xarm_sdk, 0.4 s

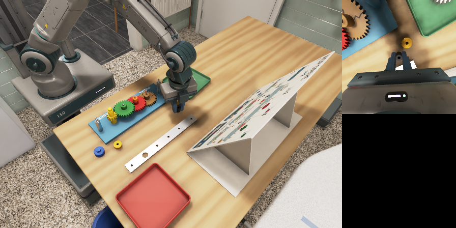R 571 215 28, 0 1 -100, 45 89 1, 16. Base. Camera 885 -177 617, -41 47 -78, 74 68 1
arm.set_servo_cartesian([571.5, 214.9, 27.6, 179.4, -0.6, 153.5])
arm.set_gripper_position(122)
base.move(0.0, 0.0, 0.0)

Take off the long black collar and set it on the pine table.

arm.set_servo_cartesian([571.9, 215.6, 15.8, 179.3, -0.6, 153.4])
arm.set_gripper_position(3)
base.move(-0.1, 0.0, 0.0)
